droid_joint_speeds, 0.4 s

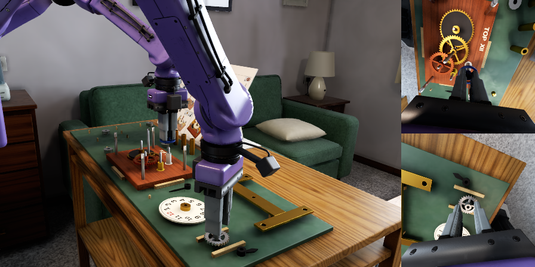R joints 150 37 -8 114 121 42 62, 425 -394 851, 0 0 -100, -86 -50 0, 26. L joints 126 -12 39 78 -12 -66 -20, 503 -48 904, 0 1 -100, 100 1 0, 13. Torso joints 714. Base. Camera 109 -820 1179, 52 80 -30, 84 -54 3

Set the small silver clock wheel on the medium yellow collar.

[-0.01, 0.00, 0.00, 0.00, 0.00, -0.01, 0.01, 0.72, -0.01, -0.01, 0.00, -0.02, 0.00, 0.00, 0.00, 1.00, 0.000, 0.000, 0.000, 0.000]
